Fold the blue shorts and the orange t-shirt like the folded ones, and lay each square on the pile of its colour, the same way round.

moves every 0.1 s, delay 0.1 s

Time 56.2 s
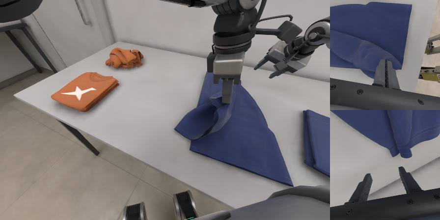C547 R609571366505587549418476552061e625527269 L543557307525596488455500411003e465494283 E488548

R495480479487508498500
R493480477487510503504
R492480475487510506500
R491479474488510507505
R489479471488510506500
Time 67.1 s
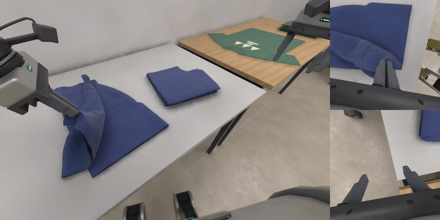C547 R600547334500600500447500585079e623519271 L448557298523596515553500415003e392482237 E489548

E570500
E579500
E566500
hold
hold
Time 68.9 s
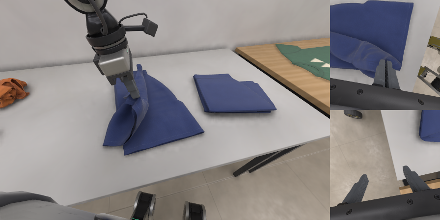C547 R631547292500600500481500598079e630519225 L483557313514599503520500402003e415479285 E510548

L520503502498499509500e535497518
L521503502498500509500e538496514
L521504502498500509500e539496511
L521505502498499509500
L522506502498499509500
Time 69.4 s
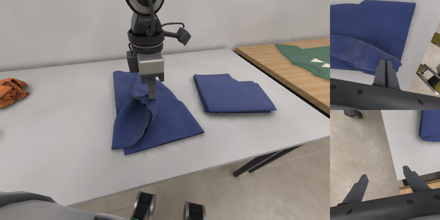C547 R631547292500600500481500598079e630519225 L495560314496600499521500402003e436478293 E510548

L523508502498500509500
L525510503498500509500
L525512503498499509500
L525515503498499509500
L524516503498499509500
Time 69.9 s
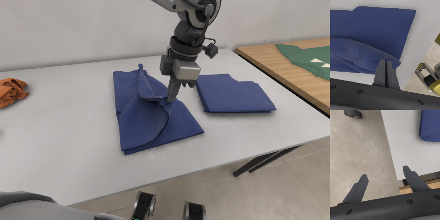C547 R631547292500600500481500598079e630519225 L508565316478597495522500403003e460484298 E510548

L522516504498500509500
L520517504499500508500e534529508
L519519504499499508500e527536511
L518520503498499507500e525539510
L516521503498500507500e523537505
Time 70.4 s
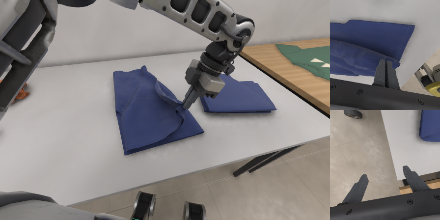C547 R631547292500600500481500598079e630519225 L520575317462592491524500403003e478501302 E510548

L514521503499500506500e524535502
L512519502499499505500e522533500
L509516502499499505500e518526496
L506511502500500503500e512516496
L503507501
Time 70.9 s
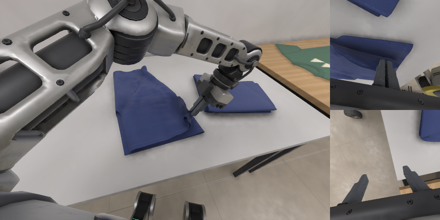C547 R631547292500600500481500598079e630519225 L526584319453587487525499403003e487515302 E510548

L501503500500500501500
hold
hold
L500500500
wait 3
L499500499
L498501498
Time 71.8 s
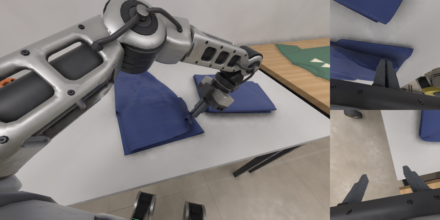C547 R631547292500600500481500598079e630519225 L527586319451587488525500403003e489518301 E510548

L497501497
L497501496
L497501496500500500510
L498501497500500500505
L499501499500500500510
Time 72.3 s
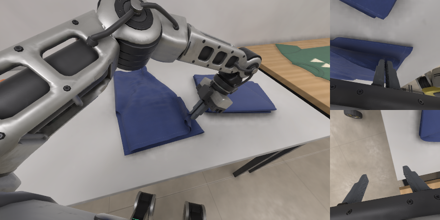C547 R631547292500600500481500598079e630519225 L526587317451587488525500403009e487516302 E510548

L499500500
L500500500
hold
L500500500499500500516
L500499500
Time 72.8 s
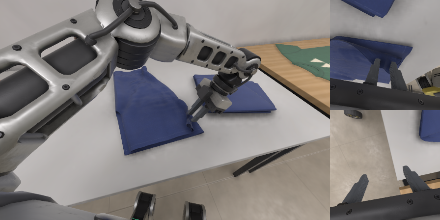C547 R631547292500600500481500598079e630519225 L525587317451587488525500403037e487517302 E510548

L502498500500500499507
L505495501501500496500
L508490502502500494507
L510483504502500493500
L510478504502500492504
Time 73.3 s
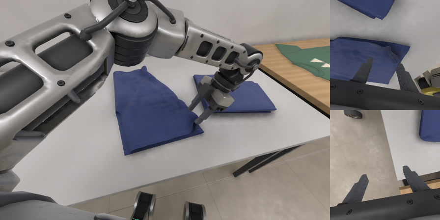C547 R631547292500600500481500598079e630519225 L527585317456589489525500403053e486514302 E510548

L504475503503500491500
L496474503503500490504
L486470504502501489500
L478467504502501489503
L470466504502501489500
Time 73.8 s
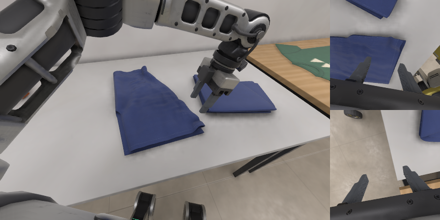C547 R631547292500600500481500598079e630519225 L527570319473596493524500403061e474502305 E510548

L465467504502501489504e444473498
L462471505503501489500
L461476504503501490503
L462484504502501491500
L462491503501501493500
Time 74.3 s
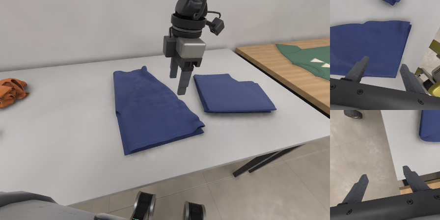C547 R631547292500600500481500598079e630519225 L506553322496600500522500402071e436490303 E510548

L462495502500501497500
L461497502500501500504
L460498501
L458499500e464505485
L456499500499501500500e464507483
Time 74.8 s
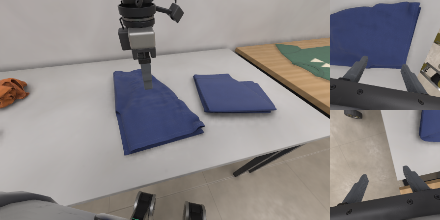C547 R631547292500600500481500598079e630519225 L486550323501600500520500402075e418492298 E510548

L456499500499502500504
L458500499500501501500
L463500499
L470499499
L477500499
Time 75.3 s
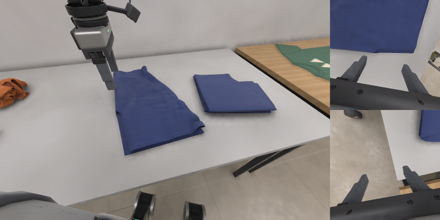C547 R631547292500600500481500598079e630519225 L462550323500600500519500402079e397500287 E510548

L484500500500501500500
L491500500
L496500500
hold
hold
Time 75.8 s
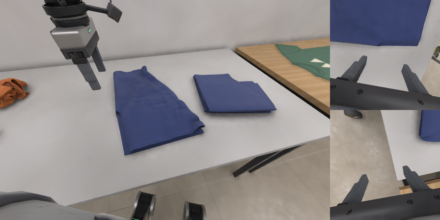C547 R631547292500600500481500598079e630519225 L455550322501600500518500402079e394502285 E510548

R497500502
R493500504 L500501501
R486500508 L500502502500499500500
R480501511500499500500 L501503502
R473501515 L501504503500499499500
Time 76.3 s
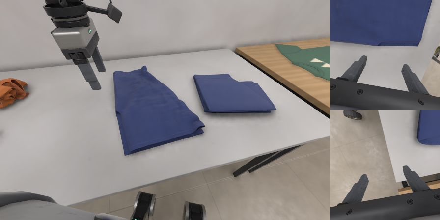C547 R625548295500600500480500598079e630518227 L456551323500600500519500402079e394502285 E510548

R467501519500499500500 L500506504500499498500
R461502522500498500500 L500508505500499498500
R457504524500498500500 L500508506501498498500
R455505525e489486529 L501509506e500500500
R455505525500498501500e487486530 L501510505500498498500
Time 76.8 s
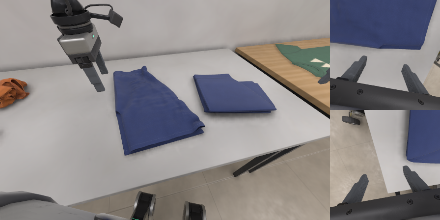C547 R606549306501600500478500597079e627513238 L456554326504600501521500402079e393504286 E510548

R456506524e486489530 L501510505500498498500
R456508523501498500500 L501510505501498498500
R457508523 L501511505
R457508522500499501500 L501511504500499498500
R458509522500498501500 L501511505500498498500
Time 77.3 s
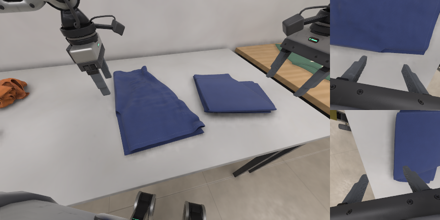C547 R579553320500600500475500597079e616507259 L456561329507600502524500403079e393506286 E510548

R459510521 L501511505501498498500
R460510520500498500500e474495528 L501512505501498498500
R460510520 L501512504
R461510519501498500500 L501512504501498498500
R461511518 L501512504501498498500
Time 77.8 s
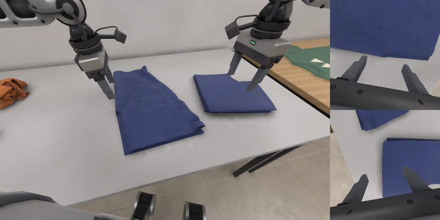C547 R559558331500600499472501596079e605506272 L457567331510599503527500404079e393508287 E510548

R459511518 L501513504500498498500
R457513519 L502513504
R456515520 L502514504500499499500
R456517519 L502514504
R456518518 L501515504
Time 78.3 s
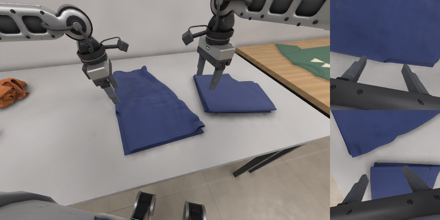C547 R535566341500600500471500596079e586509286 L458574333513599503530499405079e393511289 E510548

R458519517 L502515505
R463520515 L502516504
R469521513 L502516503e503501504
R476522510 L501516502
R483522507 L501516502
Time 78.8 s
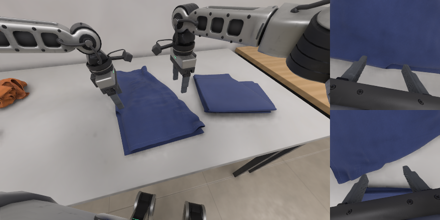C547 R514578350500600500471500596079e560519295 L459584335513599503530499405079e395513292 E510548

R490523505 L501516501
R495523503 L500515500
R498522501 L500513500
R499519500 L500512500
R499516500 L500509500
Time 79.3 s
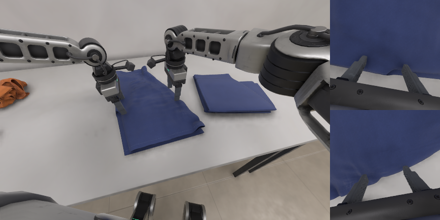C547 R511590351500600500471500596079e555526295 L459592336513599503530500405079e396516293 E510548

R500513500 L500507500
R500509500 L500505500
R500505500 L500503500
hold
R500501500
